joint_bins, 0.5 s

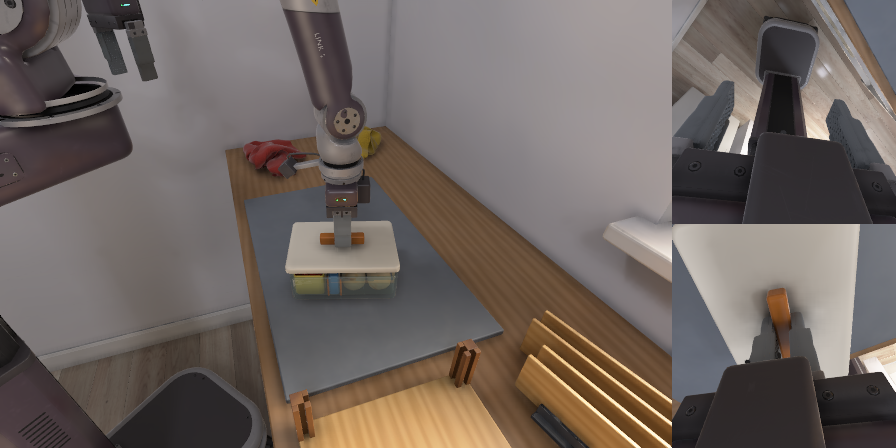R joints 38 29 65 72 1 14 17, 323 -395 103, 1 0 -100, -83 -56 -1, 15. L joints -31 10 3 138 0 29 31, 281 54 347, 0 0 -100, 0 -100 0, 94. Torso joints 923. Base. Camera -95 -681 494, 66 47 -58, 56 -82 -3

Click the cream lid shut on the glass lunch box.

131 142 128 118 129 123 124 0 128 128 128 128 128 128 129 255 128 128 128 128
